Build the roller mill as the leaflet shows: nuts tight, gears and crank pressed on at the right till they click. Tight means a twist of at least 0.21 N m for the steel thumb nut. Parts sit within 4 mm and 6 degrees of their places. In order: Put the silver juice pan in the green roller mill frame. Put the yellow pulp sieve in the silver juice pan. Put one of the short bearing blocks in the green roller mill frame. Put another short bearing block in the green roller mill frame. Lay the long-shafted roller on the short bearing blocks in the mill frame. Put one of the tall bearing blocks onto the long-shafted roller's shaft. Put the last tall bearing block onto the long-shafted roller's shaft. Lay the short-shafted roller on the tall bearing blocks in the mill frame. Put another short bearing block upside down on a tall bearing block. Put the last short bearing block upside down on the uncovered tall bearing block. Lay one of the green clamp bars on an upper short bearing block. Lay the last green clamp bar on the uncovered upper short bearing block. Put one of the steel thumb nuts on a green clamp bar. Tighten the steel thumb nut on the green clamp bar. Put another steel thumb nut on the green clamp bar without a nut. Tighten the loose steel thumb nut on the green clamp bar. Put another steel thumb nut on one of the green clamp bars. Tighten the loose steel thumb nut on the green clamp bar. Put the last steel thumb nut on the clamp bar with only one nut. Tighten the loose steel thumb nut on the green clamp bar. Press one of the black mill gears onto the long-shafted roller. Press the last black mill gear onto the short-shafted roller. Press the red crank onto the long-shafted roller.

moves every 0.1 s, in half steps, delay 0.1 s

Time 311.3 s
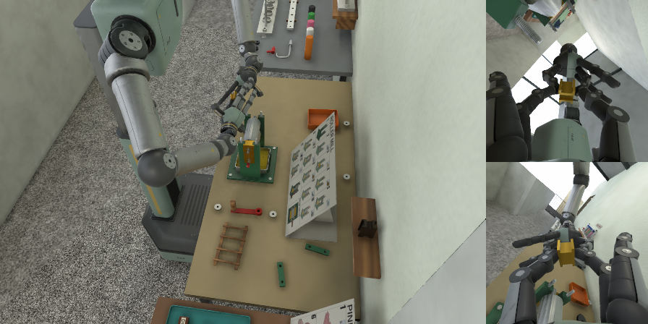C551 R479732515513500599570430491019t500480644i523584643m500517646r477579645e433681395 L483736524475490404570429489037t500528645i523405636m500473647r477400632e480682642

Li500495496
hold
Lr500498498
R496500488498500498500 L500504514i500496496
R495502466496500499500 L507506535i500496496r500497498
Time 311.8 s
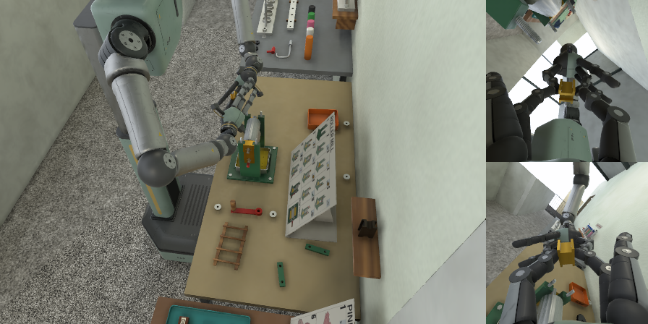C551 R479732515513500599570429491019t500480644i523584643m500517646r477579645e432680394 L483736524475490404570429489038t500528645i523401632m500473647r477399631e480681643

R502504463478502489500 L514506563512500496500r500497497
R518506483448506476500 L521502584531500491500i500498498r500498498
R525504506426504467500 L527498599547500487500e461396573
R525506518420500466500e542448498 L530496605558500485500e439400574
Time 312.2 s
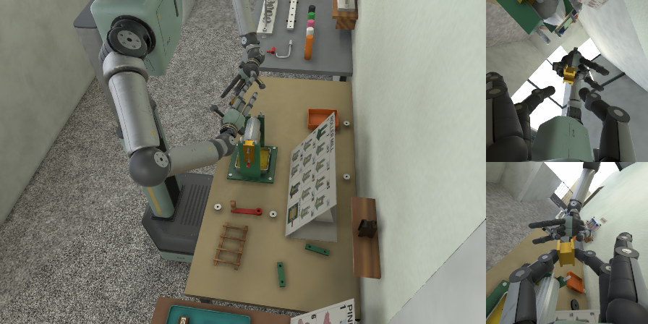C551 R482733509518525595561421509019t500480644i523584643m500517646r477579645e431670390 L487737539475506403567429479038t500528645i523402633m500473647r477397629e474667655

R524506523418494468500 L531494607566502484500i500495496e436408560
R526506524417488472500 L533492606570502481500e440424546
R528508524419486476500 L532492602568502481500i500496496
R526508522429484483500e656456607 L528496591560502485500i500497497
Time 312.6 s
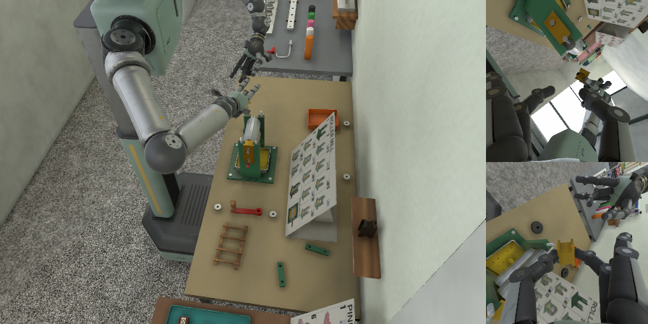C551 R487735514524571567541431559019t500480644i523584643m500517646r477579645e454661400 L494736562480553417559439447038t500529645i523400631m500473647r477397629e460651665

R522508523435484488500e652444634 L525496581555502487500i500497497
R519510521438484491500 L522496578553502488500
R519514521436482494500 L525496581554502486500
R515516520439482497500e590436688 L525496581556502485500
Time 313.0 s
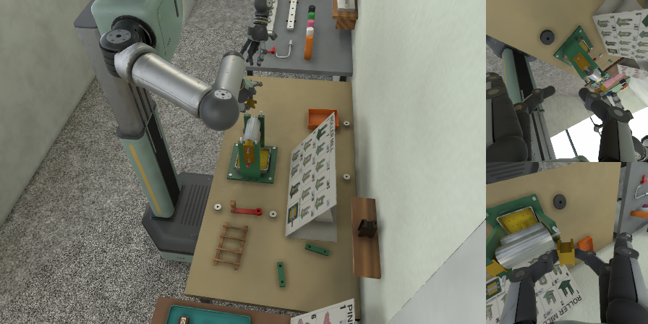C551 R493738518525592530526464590019t500480644i523584643m500517646r477579645e484648431 L500735581486582445554460426038t500529645i523400632m500473647r477397629e458646667

R511520517449486500500e557432671 L522496576552502486500i500496496
R507522509464490502500e528444629 L520496562545500489500
R502522502478494503500e512478575 L516498550537500490500
R498518498e505502530 L514498538531500491500
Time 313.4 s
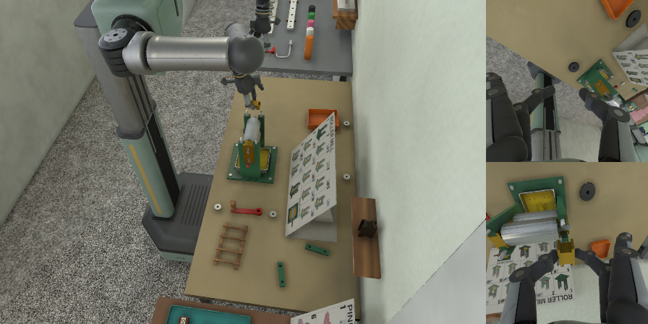C551 R495742521524597500516496599019t500480644i523584643m500517646r477579645e491638459 L505734598494597477551483416038t500529645i523400631m500473647r477397629e462643665

R496518499498500500500e502510512 L509500529525500494500
R498514498 L506500523519500495500e518488487
R498506500 L503500520514500496500e513484490
L504500516512500496500e513490492
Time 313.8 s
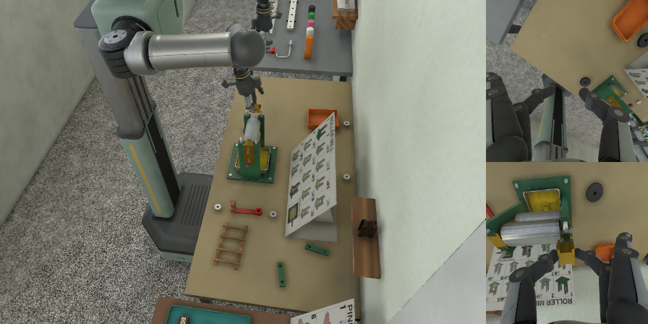C551 R495745520523597498516498599019t500480644i523584643m500517646r477579645e492640460 L507734604498600493551495414038t500529645i523400631m500473647r477397629e465640663

L502502514512500498500e515496492
L502502510508500499500e509496495
hold
hold
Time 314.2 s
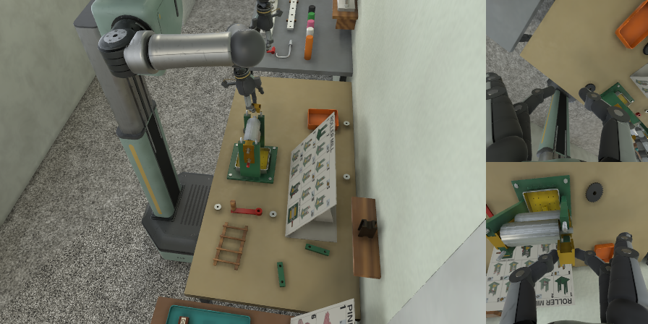C551 R495745521523597498516498599019t500480644i523584643m500517646r477579645e492640461 L508734608500600499551500414038t500529645i523400631m500473647r477397629e467639662

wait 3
R497500496 L495500497
hold
L497500496
hold
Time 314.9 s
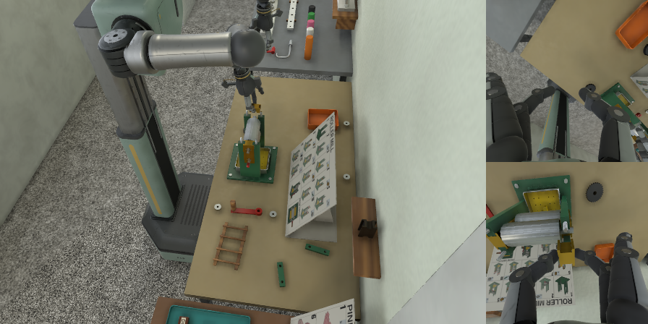C551 R495745520523597498516498599019t500480644i523584643m500517646r477579645e492640460 L508734607500600499551500414038t500529645i523400631m500473647r477397629e467639662

hold
R492512501501500496500
R486526502501498494500
R488532502499498496500
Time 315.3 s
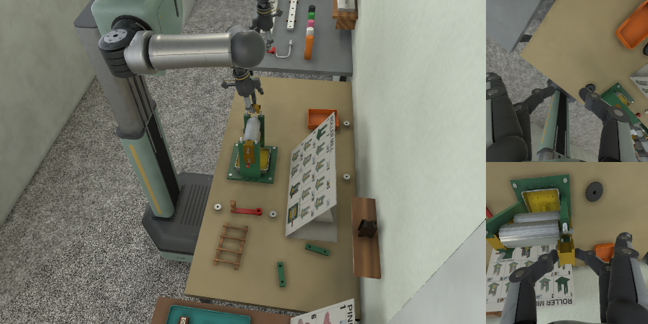C551 R494748521525597499515497599019t500480644i523584643m500517646r477579645e492642461 L508734607500600499551500414038t500529645i523400631m500473647r477397629e467639662

R494530501
R498520498
R498508498
hold
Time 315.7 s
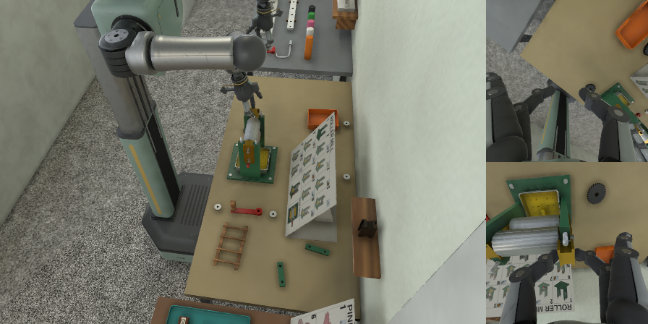C551 R494752521526597498515498599019t500480644i523584643m500517646r477579645e492645463 L508734607500600499551500414038t500529645i523400631m500473647r477397629e467639662

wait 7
R498500498
hold
hold
hold
R498502498500500498500
R500504500
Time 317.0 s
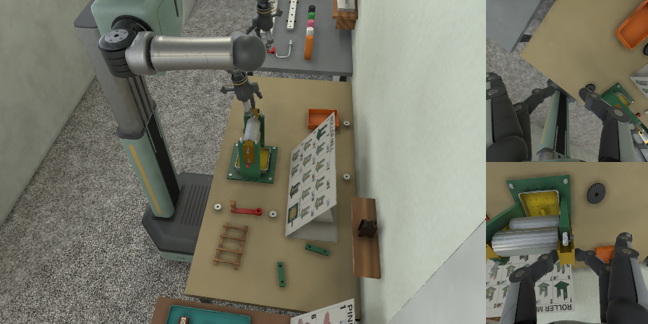C551 R494752521526597498515498599019t500480644i523584643m500517646r477579645e492645463 L508734607500600499551500414038t500529645i523400631m500473647r477397629e467639662

R498504500
R498506498
R498510498
R498512498
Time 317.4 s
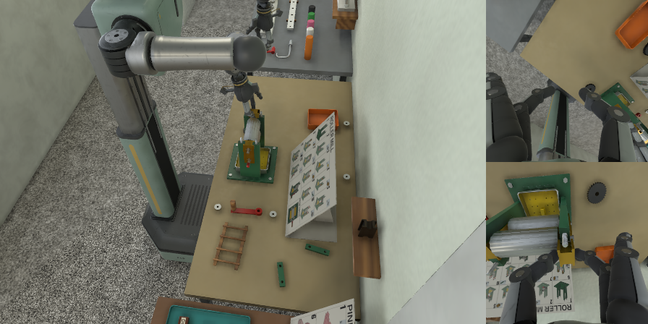C551 R494754521526596498515498599019t500480644i523584643m500517646r477579645e492646463 L508734607500600499551500414038t500529645i523400631m500473647r477397629e467639662

R496510499
hold
hold
hold
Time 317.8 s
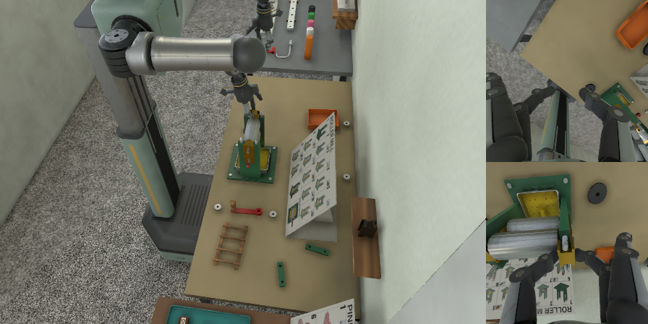C551 R494754521526596498515498599019t500480644i523584643m500517646r477579645e492647463 L508734607500600499551500414038t500529645i523400631m500473647r477397629e467639662

Rt500510497i500503498m500485494
Rt500502499i500501500m500497499
Rt500499500m500501500
hold
Rt500498500
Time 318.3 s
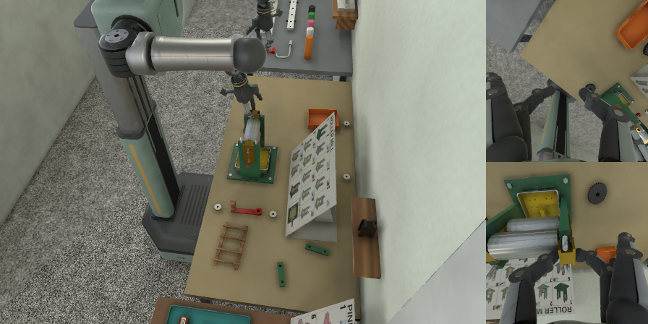C551 R494754521526596498515498599023t500479644i523584643m500520647r477579645e492647463 L508734607500600499551500414038t500529645i523400631m500473647r477397629e467639662

Ri500499501m500500499
Rt500494500i500503498m500504499r500504498
Rt500493501
Rt500493501m500504500
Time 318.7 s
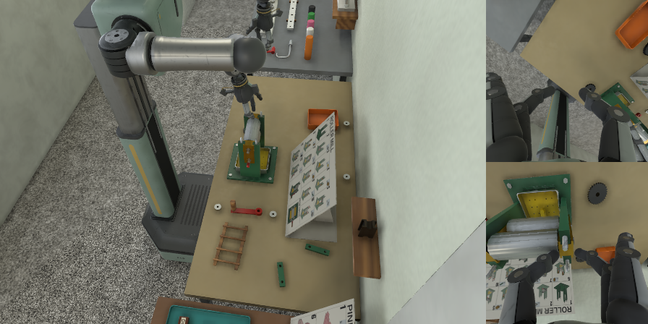C551 R494755521526596498515498599028t500476644i523584643m500522646r477581644e492647463 L508734607500600499550500414038t500529645i523400631m500473647r477397629e467639662

Rt500494501
Rt500495501
Rt500495501
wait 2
R500486498t500497501
R500468498t500498501
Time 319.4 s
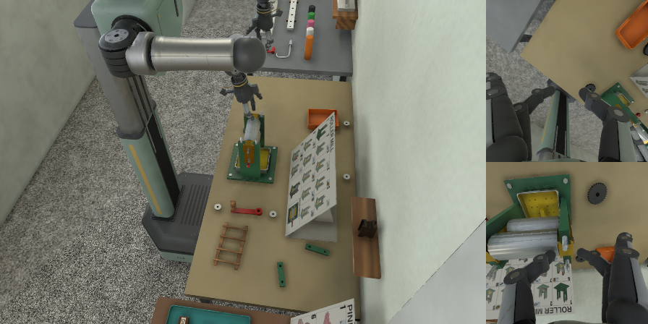C551 R494754521526596498515498599034t500472645i523584643m500524646r477583643e492646463 L508734607500600499551500414038t500529645i523400631m500473647r477397629e467639662

R498462498t500502500i500510493r500509495
R498466498t500504500i500508495r500513492
R498470498i500514490r500515490e498470500
R498476498t500502500i500510493r500510492
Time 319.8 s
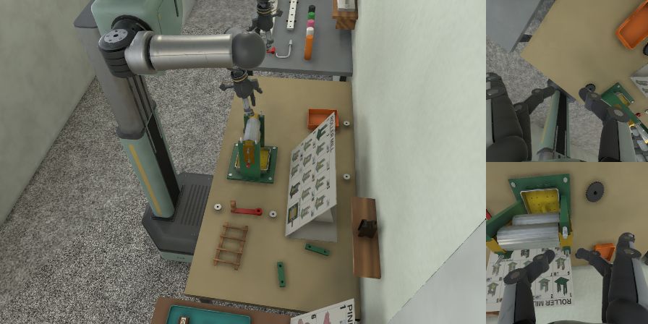C551 R494746521526596498515498599034t500472645i523589640m500524646r477592638e492640462 L508734607500600499550500414038t500529645i523400631m500473647r477397629e467639662

R498482500i500506496m500501501r500507494
R498488498i500505496r500504497
R498494498i500505496r500504496
R498498498i500504497r500504496
